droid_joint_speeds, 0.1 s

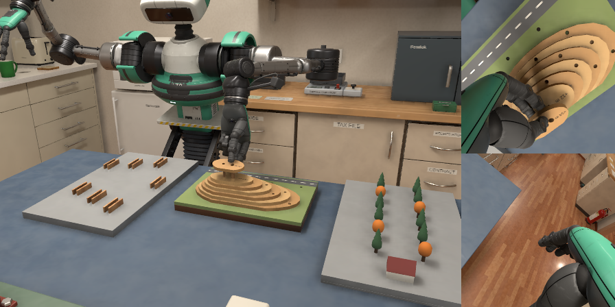R joints 119 86 -66 110 -89 96 -156, 431 -392 323, 0 -1 -100, 100 0 0, 96, tips 15 -12 123, 21 106 124, 4 106 125, -13 107 122, -28 104 102. L joints 107 76 -92 111 -100 77 32, 556 356 116, 85 -2 -53, 52 -7 85, 2, tips 18 -48 122, 22 -66 127, 3 -65 126, -10 -40 66, -21 -39 60. Torso joints 201. Base. Camera 1371 673 453, -87 -34 -35, -36 93 -2

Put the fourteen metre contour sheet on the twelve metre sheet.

[0.00, 0.01, 0.00, 0.00, 0.00, 0.00, 0.00, 0.00, 0.000, 0.000, 0.000, 0.000, 0.000, 0.000, 0.000, 0.000, 0.000, 0.000, 0.000, 0.000, 0.000, 0.000, 0.000, 0.03, -0.20, 0.02, -0.24, 0.17, 0.29, -0.15, 1.00, 0.000, 0.000, 0.000, 0.000, 0.000, 0.000, 0.000, 0.000, 0.000, 0.000, 0.000, 0.000, 0.000, 0.000, 0.000, 0.000, 0.000, 0.000, 0.00]
